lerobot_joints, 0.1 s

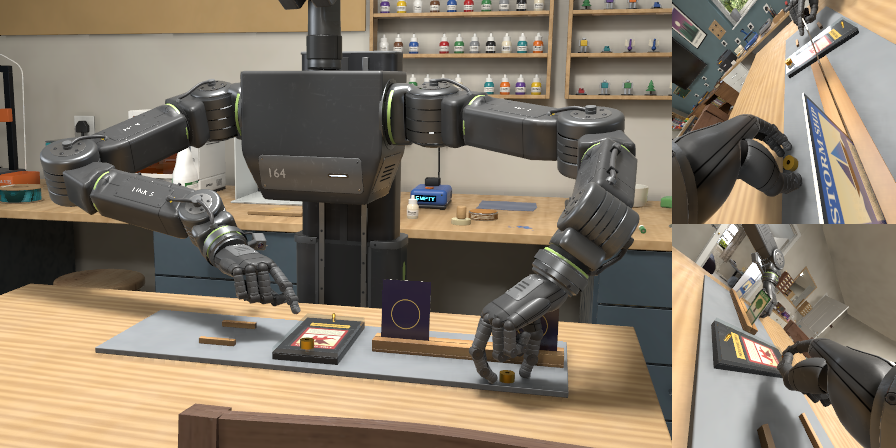R joints 71 31 -96 111 18 -32 60, 483 82 33, 25 36 -90, 52 74 43, 0, tips 28 65 79, 25 92 102, 4 34 54, -8 32 50, -19 31 46. L joints 80 65 -94 66 128 -61 -73, 546 414 21, 0 0 -100, -50 86 0, 30, tips 13 -18 105, 20 -61 105, 5 -61 105, -8 -34 55, -18 -33 50. Torso joints 678. Base. Camera 1484 536 354, -93 -33 -17, -34 94 0
{"right_j1.pos": 71.1, "right_j2.pos": 30.5, "right_j3.pos": -96.0, "right_j4.pos": 110.8, "right_j5.pos": 17.9, "right_j6.pos": -32.2, "right_j7.pos": 59.7, "right_grip.pos": 0, "right_thumb_x.pos": 27.7, "right_thumb_y.pos": 65.5, "right_thumb_z.pos": 79.5, "right_index_x.pos": 24.5, "right_index_y.pos": 91.8, "right_index_z.pos": 102.2, "right_middle_x.pos": 4.3, "right_middle_y.pos": 34.0, "right_middle_z.pos": 53.8, "right_ring_x.pos": -8.0, "right_ring_y.pos": 31.9, "right_ring_z.pos": 49.7, "right_little_x.pos": -18.6, "right_little_y.pos": 31.2, "right_little_z.pos": 46.0, "left_j1.pos": 79.7, "left_j2.pos": 65.4, "left_j3.pos": -93.7, "left_j4.pos": 66.1, "left_j5.pos": 127.5, "left_j6.pos": -60.6, "left_j7.pos": -72.9, "left_grip.pos": 37, "left_thumb_x.pos": 12.6, "left_thumb_y.pos": -18.0, "left_thumb_z.pos": 104.5, "left_index_x.pos": 20.2, "left_index_y.pos": -60.7, "left_index_z.pos": 105.4, "left_middle_x.pos": 5.2, "left_middle_y.pos": -60.7, "left_middle_z.pos": 105.3, "left_ring_x.pos": -8.1, "left_ring_y.pos": -33.7, "left_ring_z.pos": 55.2, "left_little_x.pos": -17.9, "left_little_y.pos": -32.8, "left_little_z.pos": 49.9, "t1.pos": 677.6, "forward.pos": 0.0, "left.pos": 0.0, "turn_left.pos": 0.0}

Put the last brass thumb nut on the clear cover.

{"right_j1.pos": 71.1, "right_j2.pos": 30.5, "right_j3.pos": -96.0, "right_j4.pos": 110.8, "right_j5.pos": 17.9, "right_j6.pos": -32.2, "right_j7.pos": 59.7, "right_grip.pos": 0, "right_thumb_x.pos": 27.3, "right_thumb_y.pos": 66.1, "right_thumb_z.pos": 79.1, "right_index_x.pos": 24.1, "right_index_y.pos": 92.3, "right_index_z.pos": 102.6, "right_middle_x.pos": 4.3, "right_middle_y.pos": 34.0, "right_middle_z.pos": 53.7, "right_ring_x.pos": -8.2, "right_ring_y.pos": 31.4, "right_ring_z.pos": 50.4, "right_little_x.pos": -18.5, "right_little_y.pos": 31.2, "right_little_z.pos": 45.9, "left_j1.pos": 79.5, "left_j2.pos": 65.2, "left_j3.pos": -93.7, "left_j4.pos": 66.0, "left_j5.pos": 127.5, "left_j6.pos": -60.5, "left_j7.pos": -73.0, "left_grip.pos": 36, "left_thumb_x.pos": 12.6, "left_thumb_y.pos": -19.5, "left_thumb_z.pos": 104.5, "left_index_x.pos": 20.2, "left_index_y.pos": -59.2, "left_index_z.pos": 105.4, "left_middle_x.pos": 5.2, "left_middle_y.pos": -59.3, "left_middle_z.pos": 105.3, "left_ring_x.pos": -8.1, "left_ring_y.pos": -33.7, "left_ring_z.pos": 55.2, "left_little_x.pos": -17.7, "left_little_y.pos": -32.8, "left_little_z.pos": 50.0, "t1.pos": 677.6, "forward.pos": -0.1, "left.pos": 0.0, "turn_left.pos": 0.0}
